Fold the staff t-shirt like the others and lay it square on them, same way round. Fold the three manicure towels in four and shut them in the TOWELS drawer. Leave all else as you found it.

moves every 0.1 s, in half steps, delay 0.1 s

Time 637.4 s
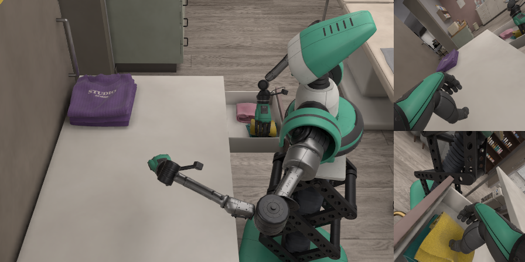C542 R584854645500600503499503400054t515513625i521581625m504582626r487582621l472584609e636746685 L474793516495598520525521405046t515484624i521423625m504423625r487422622l473420609e553757445

hold
R500500498
Rt499501499
hold
hold
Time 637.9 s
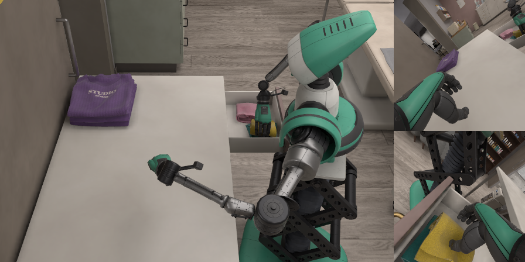C542 R584854644500600503499503400054t515513625i521581625m504582626r487582621l472584609e635747685 L474793516495598520525521405046t515484624i521423625m504423625r487422622l473420609e553757445

R500490500
R500480500
R502470501t501500500
R504464501
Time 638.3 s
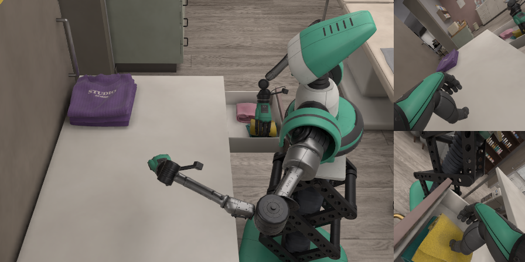C542 R584851644500600503499503400054t514513624i521581625m504582626r487582621l472584609e636745684 L474793516495598520525521405046t515484624i521423625m504423625r487422622l473420609e553757445

R506460500498504499500
R507460502498506499500
R509460504496508501500
R512462505494510501500
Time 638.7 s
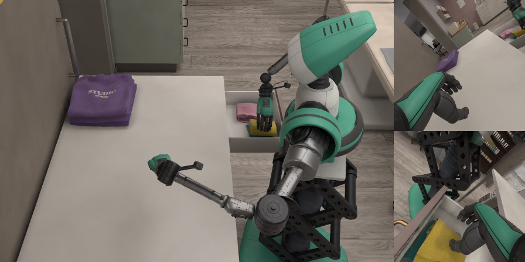C542 R585843644500600502496502400054t515513624i521581625m504582626r487582621l472584609e641740683 L474793516495598520525521405046t515484624i521423625m504423625r487422622l473420609e553757445

R516462504494512500500e539472484
R518462506494512500500
R520464507496512499500
R522466507496510499500
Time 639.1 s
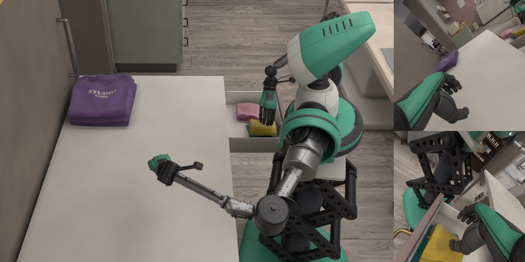C542 R589834645500600497488497401054t515513624i521581625m504582626r487582621l472584609e649734680 L474793516495598520525521405046t515484624i521423625m504423625r487422622l473420609e553758445

R520472505496508501500
R515480502496506501500
R507490502
hold
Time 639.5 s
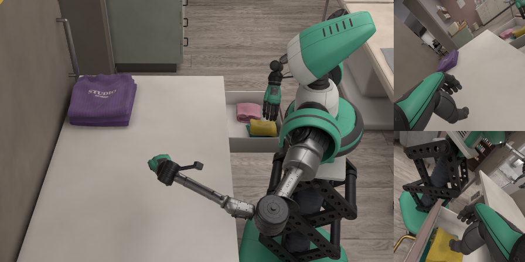C542 R592829646499600495482495402054t515513624i521581625m504582626r487582621l472584609e655729676 L474793516495598520525521405046t515484624i521423625m504423625r487422622l473420609e553758445

hold
R500500500
R500500500t500503500i500497500m500497499r500497500l500498500
R495502503t500508500i500492500m500491499r500492500l500492500
R490506509502496500500t500504500i500495500m500494500r500494500l500494500
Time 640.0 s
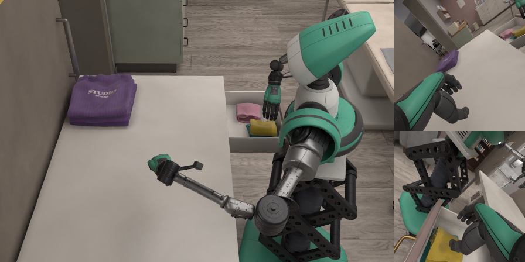C542 R592829646499600495482495402053t515513624i521581625m504581626r487581621l472584609e655728676 L474793516495598520525521405046t515484624i521423625m504423625r487422622l473420609e553758445

R485510512502494500500t500511499i500495500m500498500r500495500l500494500
R479514514502492500500t499500500i500499500m500499500l500499500
R479516514504490499500t500503500i500496500m500495500r500495500l500496500
R481518513504490499500t500502500i500496500m500495500l500496500
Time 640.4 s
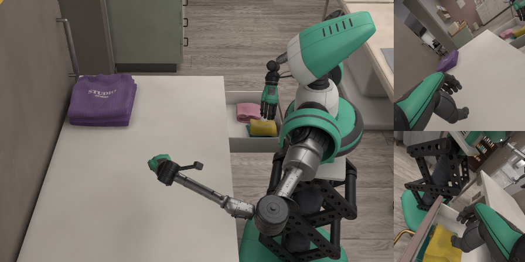C542 R589831648500600496486496401038t515522624i521574625m504575625r487574622l472576609e652731678 L474793516495598520525521405046t515484624i521423625m504423625r487422622l473420609e553758445

R483518513502492500500i500496500m500496500
R484518510502490501500t501515497i500493499m500497499
R487520507504490501500t500500501i500499500m500499500
R489522507504492499500t500506499i500496499m500497499
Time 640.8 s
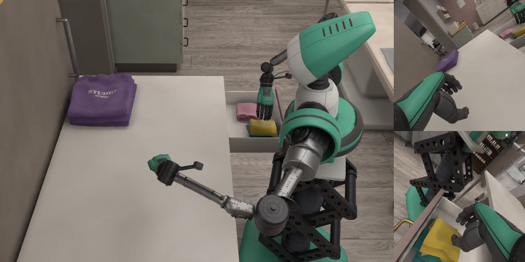C542 R585835651500600498493498400028t515526623i521569625m504570625r487570622l472572609e646736681 L474793516495598520525521405046t515484624i521423625m504423625r487422622l473420609e553758445

R493522504502492500500t499494502i500502501m500500501
R494522501t500496501
R496524501502498500500
R499526502t500498500
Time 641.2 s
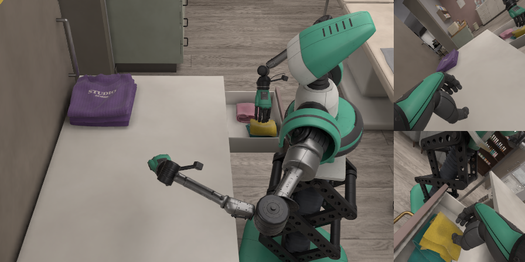C542 R583840652500600499498499400027t515526624i521568625m504569625r487570621l472572609e642740683 L474793516495598520525521405046t515484624i521423625m504423625r487422622l473420609e553758445

R498526500
R500526500
R500526500
R500526500
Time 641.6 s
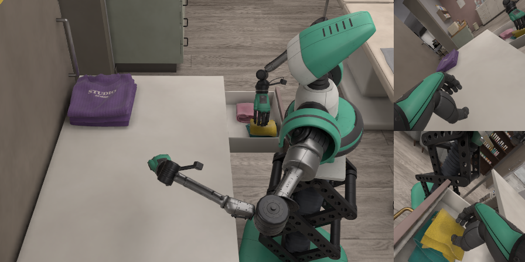C542 R583846652501600500499500400030t515524625i521569626m504569626r487570621l472572609e639743684 L474793516495598520525521405046t515484624i521423625m504423625r487422622l473420609e553758445

R500526500
R500526498
R500522500
R500516500
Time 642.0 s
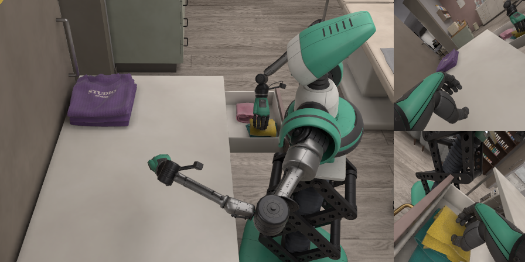C542 R583851653501600500498500400030t515524624i521569626m504569626r487570621l472572609e637746684 L474793516495598520525521405046t515484624i521423625m504423625r487422622l473420609e553758445

hold
hold
hold
Ri501501500
hold
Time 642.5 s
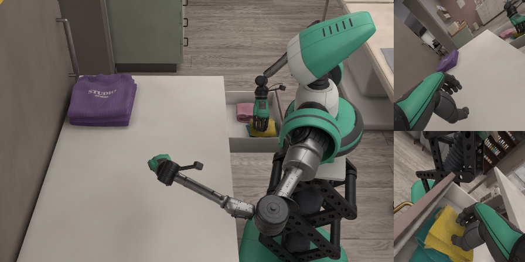C542 R583853653501600500498500400030t515524624i521569626m504569626r487570621l472572609e636747685 L474793516495598520525521405046t515484624i521423625m504423625r487422622l473420609e553758445

R500498500m499501500
R500494502500498502500
R501494504
R501494506m500501499
R500496508i500500499
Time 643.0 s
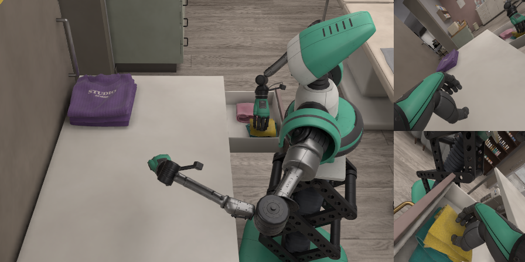C542 R583852653500600500499500400030t515524624i521569626m503570625r487570621l472572609e636746685 L474793516495598520525521405046t515484624i521423625m504423625r487422622l473420609e553758445

R501500510
R501502510i499500500m500499501
R501500510
R501500510t500503499i500501500m500501500r500496500l500496500
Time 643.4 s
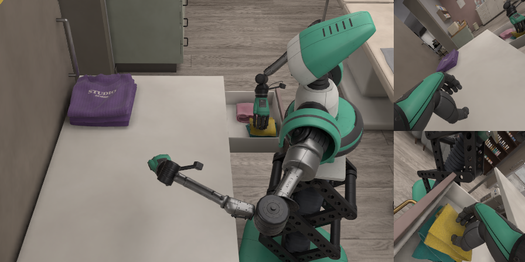C542 R583852655500600500499500400030t515524624i521570625m504570625r487570622l472572609e636746684 L474793516495598520525521405046t515484624i521423625m504423625r487422622l473420609e553758445

R501500512t501508498i500498499m500499499r500495500l500495500
R501500510t501508498i500497499
R500500506t500507499
Rt500505499i500497500
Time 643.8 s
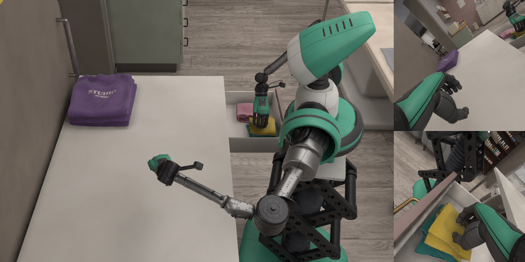C542 R583852657500600500499500400022t516531623i521568624m504569624r487566622l472568609e636746684 L474793516495598520525521405046t515484624i521423625m504423625r487422622l473420609e553758445

Rt500501500i500499500
R500500502t500498501r500499500l501499500
Ri500501500
Rt500497501i500501501
Rt500497501m500500501r500499500l500499500
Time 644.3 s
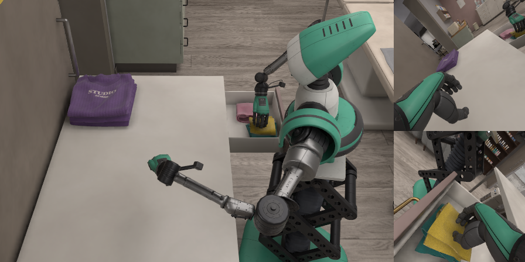C542 R583852658500600500499500400021t516532623i521568625m504569624r487565622l473567609e636746684 L474793516495598520525521405046t515484624i521423625m504423625r487422622l473420609e553758445

hold
Rr500498500
R500500500498500500500r500499500
R500496500t500495500i500503500m500503500r500504500l500505500
R500490500498500499500t500489500i500507500m500507500r500511500l500511500
R500484500496500499500t500488500i500509500m500508500r500511500l500512500
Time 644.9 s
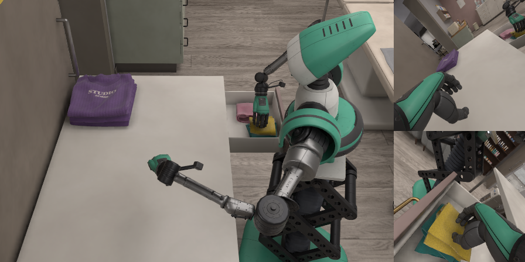C542 R583852658499600500499499400025t515529624i521569625m504569625r487565622l473567610e636746684 L474793516495598520525521405046t515484624i521423625m504423625r487422622l473420609e553758445

R500484500r500509500l500509500
R500488500496500501500i500503500
R502490500492500500500
R501494498489500499500
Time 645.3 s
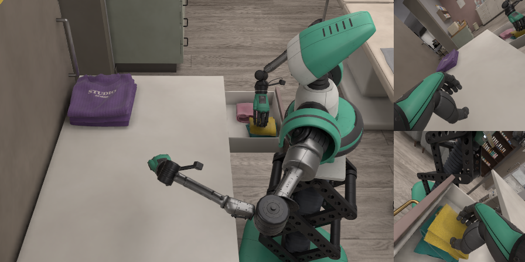C542 R583849657500600497499497400045t515517624i521577625m504577625r487577622l472580610e637744684 L474793516495598520525521405046t515484624i521423625m504423625r487422622l473420609e553758445

R501500498489500499500
R501502498492500500500
R500504498
R500508500
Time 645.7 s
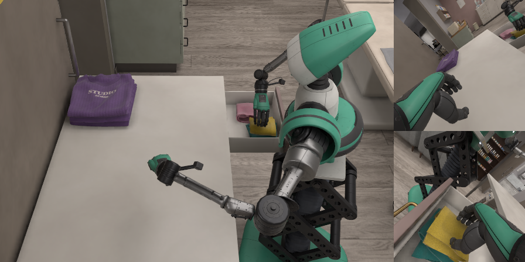C542 R583849657500599490499490401045t515517624i521577625m504577625r487578622l472580610e637745684 L474793516495598520525521405046t515484624i521423625m504423625r487422622l473420609e553758445

R502512500
R502514500
R500516500
R500514500
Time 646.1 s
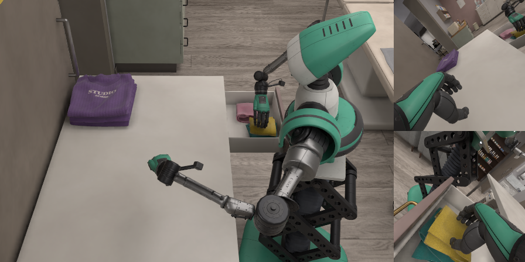C542 R583851657500599489499489401045t515517624i521577625m504577625r487578622l472580610e636746685 L474793516495598520525521405046t515484624i521423625m504423625r487422622l473420609e553758445

R500510500
hold
hold
hold
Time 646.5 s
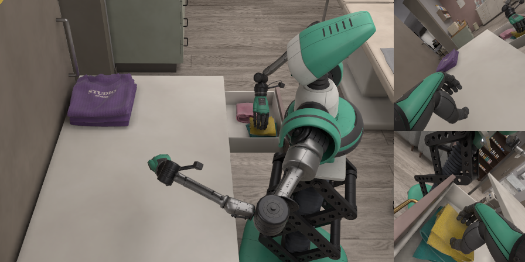C542 R583853657500599489499489401045t515517624i521577625m504577625r487578622l472580610e635748685 L474793516495598520525521405046t515484624i521423625m504423625r487422622l473420609e553758445

Rt500505500i500495500m500495500r500495500l500498500
Rl500497500
Rt500505500i500495500m500495500r500495500
Rt500504500i500494500m500495500r500494500l500497500
Ri500494500m500495500r500494500l500497500
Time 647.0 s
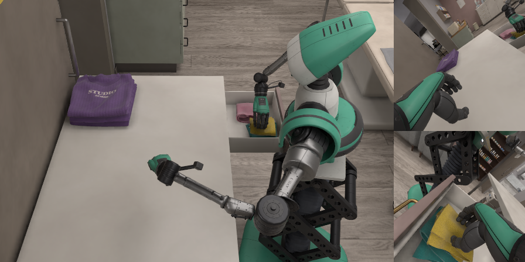C542 R583853657500599489499489401035t516522624i521572626m504572625r487572622l472577610e635748685 L474793516495598520525521405046t515484624i521423625m504423625r487422622l473420609e553758445

R500500500t499503500i500494500m500495500r500494500l500497500
Rt499503500i500494500m500495500r500494500l500497500
Rt500504500i500494500m500495500r500494500l500496500
Rt500504500i500493500m500495500r500494500l500496500
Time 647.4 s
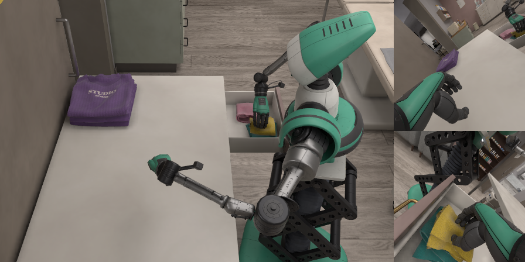C542 R583853657500599489499489401026t515524624i521566626m504566625r487565622l472573610e635748685 L474793516495598520525521405046t515484624i521423625m504423625r487422622l473420609e553758445

Rt500505500i500493499m500495500r500494500l500496500
Rt500505500i500492499m500495500r500494499l500495500
Rt500506500i500492499m500495500r500493499l500495500
Rt500507500m501494500r500494500l500494500
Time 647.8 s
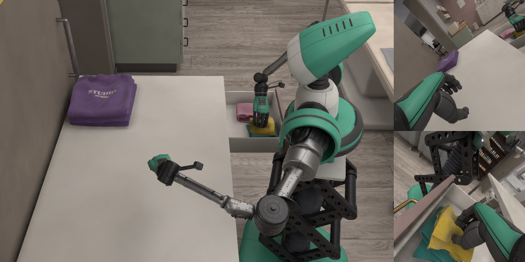C542 R583853657500599489499489401018t515526625i521559626m503560626r487558622l472567610e635748685 L474793516495598520525521405046t515484624i521423625m504423625r487422622l473420609e553758445

Rt500506499i500493499m501494499r500495500l500494499
Rt500504499i500492499m500494499r500494500l500494500
Rm500494499r500494500l500494500
Ri499496499m500494499r500495500l500495500
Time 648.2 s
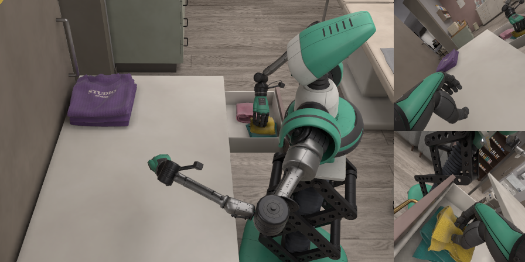C542 R583853657500599489499489401015t514525626i522555627m504555626r487551622l472560609e635748685 L474793516495598520525521405046t515484624i521423625m504423625r487422622l473420609e553758445

Ri499498499m500494499l501494500
Rm500493499l501494500
Rt501513497i500494498m500497498l500493500
Rt503529492i499486495m501493496
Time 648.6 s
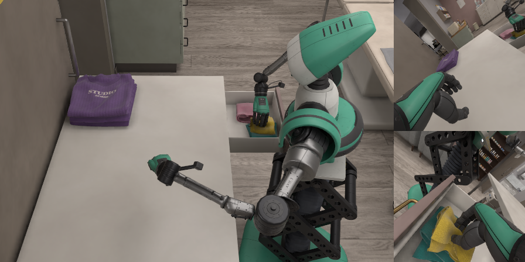C542 R583853657500599489499489401014t514524626i521554626m503552627r487548622l473553610e635748685 L474793516495598520525521405046t515484624i521423625m504423625r487422622l473420609e553758445

Rt505543482i498478490m501489493
Rt506547477i498475488m501487493
R500500498m502486493
Rt505544477
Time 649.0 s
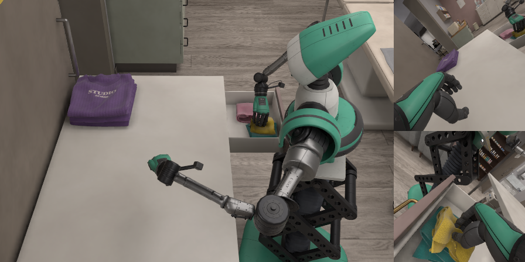C542 R583853657500599489499489401006t515530625i521552626m501552626r487548622l472549609e635748685 L474793516495598520525521405046t515484624i521423625m504423625r487422622l473420609e553758445

Rt505544477i498474487m504486493
Rt505545478m504485493
R500500498
Ri497473486m502483491
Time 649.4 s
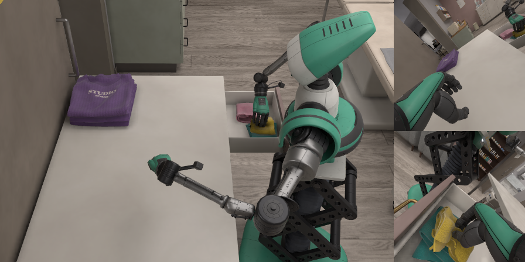C542 R583853656500599489499489401005t516533624i521553626m504553627r487548622l472549609e635748685 L474793516495598520525521405046t515484624i521423625m504423625r487422622l473420609e553758445

R501500498t504543477i496472486
Rm502482491
Rt505544477
hold
R500500498
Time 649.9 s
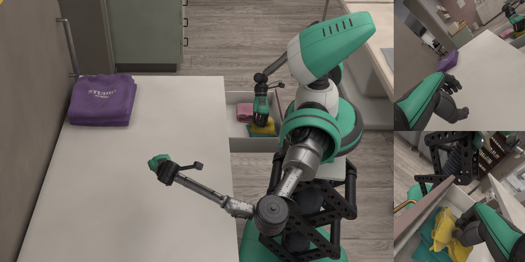C542 R583853656500599489499489401004t517533625i522552626m502551627r487548622l472549609e635748685 L474793516495598520525521405046t515484624i521423625m504423625r487422622l473420609e553758445

Rt504545476
hold
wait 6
R501494498
R501488498
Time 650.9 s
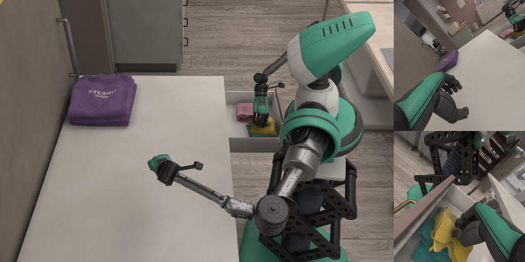C542 R583853656500599489499489401004t517533625i522552626m502551627r487547622l472549609e635748685 L474793516495598520525521405046t515484624i521423625m504423625r487422622l473420609e553758445

R500482500
R500476498
R500474498
R500474498
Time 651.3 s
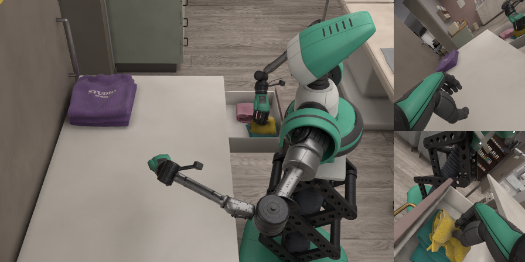C542 R583849655500599489500489401004t517533625i522552626m502551628r487547622l472549609e636746684 L474793516495598520525521405046t515484624i521423625m504423625r487422622l473420609e553758445

R500474498
R500474498
R501476496
R501476496
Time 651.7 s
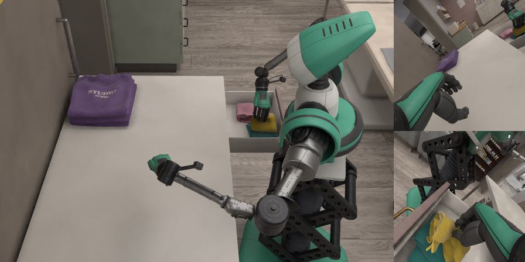C542 R583843655500599489500489401004t517533625i522552626m502551628r487547622l472549609e639743684 L474793516495598520525521405046t515484624i521423625m504423625r487422622l473420609e553758445

R499474496
R499474496
R501474496
R500474494
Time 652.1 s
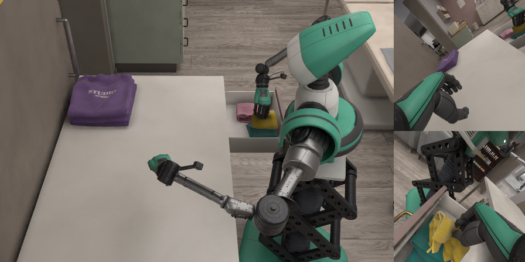C542 R583838654500599489500489401004t517533625i522552626m502552628r487547622l472549609e641740683 L474793516495598520525521405046t515484624i521423625m504423625r487422622l473420609e553758445

R500476494
R500476494500502498500
R499480494
R499486496
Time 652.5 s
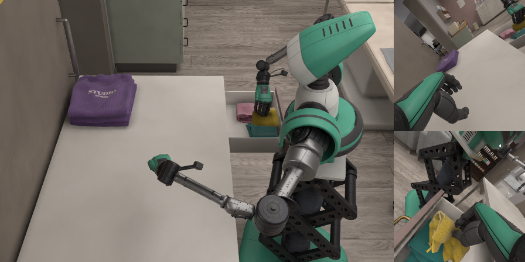C542 R583833652500599489499489401004t517533625i522552626m502552628r487547622l472549609e644738682 L474793516495598520525521405046t515484624i521423625m504423625r487422622l473420609e553758445

Re508504498
R500496500
R500498500
hold
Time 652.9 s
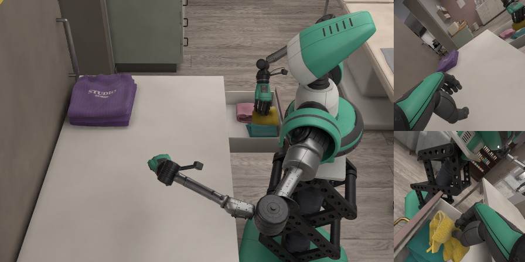C542 R583831652500599489499489401004t517533625i522552626m502552628r487547622l472549609e645738682 L474793516495598520525521405046t515484624i521423625m504423625r487422622l473420609e553757445

hold
hold
R498486499500504502500
R493470498502508501500
R488452495502512500500
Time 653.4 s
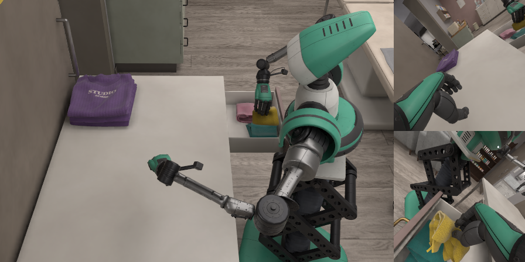C542 R583830652500599489498489401004t517533625i522552626m502552628r487547622l472549609e646737681 L474793516495598520525521405046t515484624i521423625m504423625r487422622l473420609e553758445

R484440494502516500500
R478440493502520501500
R475448492500520502500
R473462492500520500500
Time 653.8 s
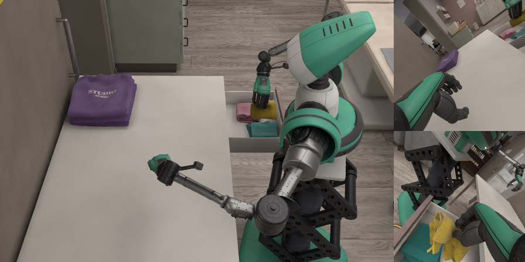C542 R579819651499600491487491401004t516533625i522552626m502552628r487547622l472549609e651733679 L474793516495598520525521405046t515484624i521423625m504423625r487422622l473420609e553757445

R469472493500522500500
R463480491500524500500
R459482492500526500500
R452484492500526500500
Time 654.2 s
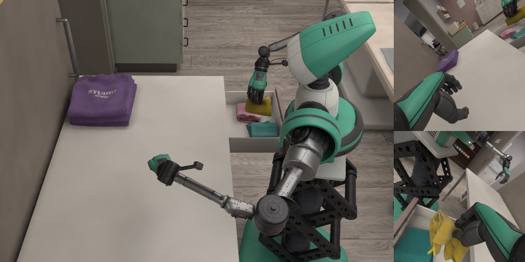C542 R573813649498600492471492405004t515533625i522552626m502552628r487547622l472549609e652732678 L474793516495598520525521405046t515484624i521423625m504423625r487422622l473420609e553757445

R449484493500526502500
R443486494500526502500
R440488493500526500500m504483490
R436490494502526500500
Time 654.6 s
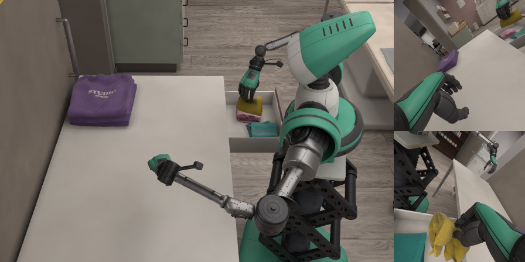C542 R562810648496600493454492412004t515533625i522551626m502552628r487548622l472549609e648734680 L474793516495598520525521405046t515484624i521423625m504423625r487422622l473420609e553757445

R434490494502526501500
R434490494500526502500
R436492494500526500500
R436492494500526500500
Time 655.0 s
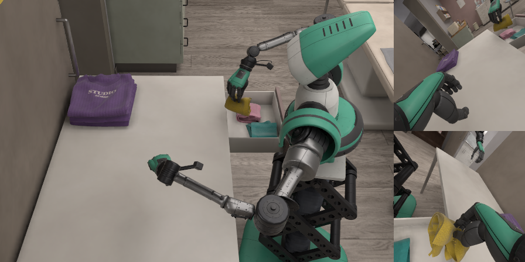C542 R548808646496600494438493422004t514533625i522551626m502553628r487548622l472549609e641738683 L474793516495598520525521405046t515484624i521423625m504423625r487422622l473420609e553757445

R436494494500526502500
R436496494500526502500
R440496493500526502500
R439498495499528504500
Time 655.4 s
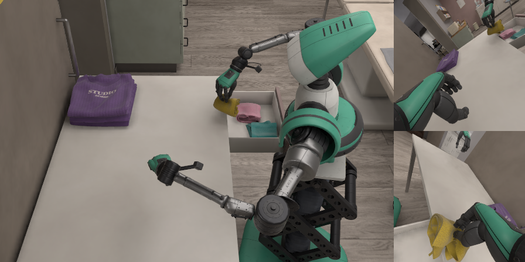C542 R534807645495600495424493435003t513534625i522551626m502553628r487548622l472549609e632744685 L474793516495598520525521405046t515484624i521423625m504423625r487422622l473420609e553757445

R436500494499528504500
R433502495499526504500
R430504493499526504500
R431506495500528506500
